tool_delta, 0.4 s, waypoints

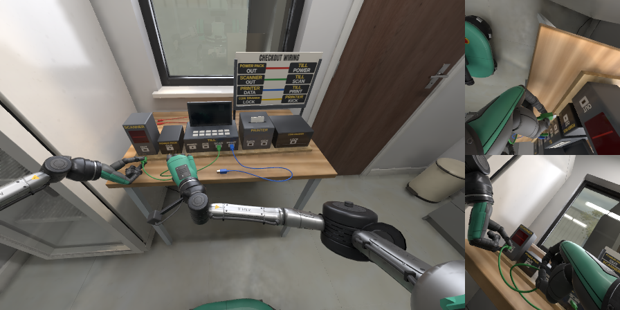R -195 395 374, -38 63 68, -32 -78 54, 0, tips 18 39 107, 20 51 108, 7 45 63, -10 43 56, -22 42 51. L -336 419 418, 58 6 81, -14 -98 17, 0, tips 14 -35 124, 17 -55 126, 7 -45 62, -10 -42 56, -22 -42 51. Base. Head -6 34. Camera 1292, 1 67 74, 100 -1 0

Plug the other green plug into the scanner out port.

R523491527501509494500t501510494i501490493m500500500r500500500l500500500 L555494516500488520500t502489496i502512496m500500500r500500500l501501500 B500500500
